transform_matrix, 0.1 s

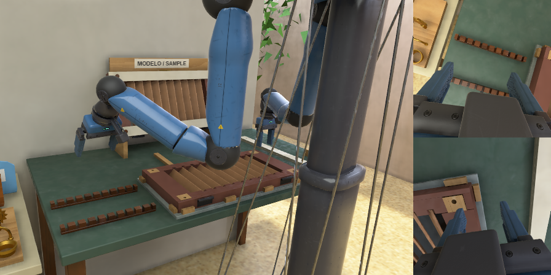R 451 -437 79, 0 1 -100, -10 -99 -1, 60. L 419 391 216, 52 0 -85, 0 -100 0, 94. Base. Camera -503 769 558, 72 -63 -30, -65 -76 5
right matrix: 0.995 -0.102 0.002 0.451 -0.102 -0.995 0.006 -0.437 0.002 -0.006 -1.000 0.079; gripper: 0.060
left matrix: 0.852 0.003 0.524 0.419 0.002 -1.000 0.002 0.391 0.524 -0.001 -0.852 0.216; gripper: 0.094
base: 0.000 0.000 0.000

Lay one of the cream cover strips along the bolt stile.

right matrix: 0.995 -0.103 0.002 0.455 -0.103 -0.995 -0.001 -0.490 0.002 0.001 -1.000 0.080
left matrix: 0.852 0.003 0.523 0.419 0.002 -1.000 0.003 0.391 0.523 -0.002 -0.852 0.216
